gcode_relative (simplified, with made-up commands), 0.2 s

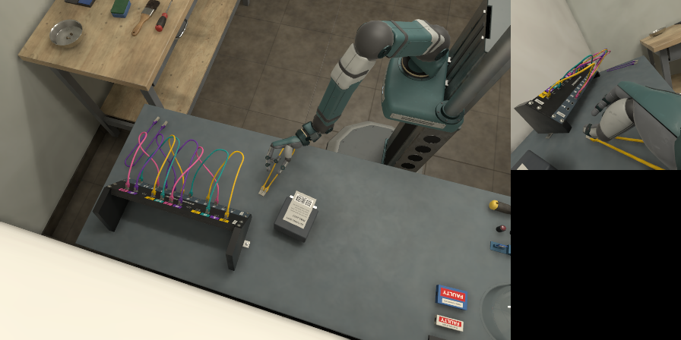R 460 475 936, 7 93 -37, 100 -8 -1, 11, tips 15 28 125, 15 65 126, 6 43 74. Base. Camera 333 930 2090, 15 -35 -93, -96 -28 -5

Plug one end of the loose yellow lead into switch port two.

G91 G1 X15.6 Y-3.0 Z-29.6 A0.6 B0.0 C-1.3 S11.5
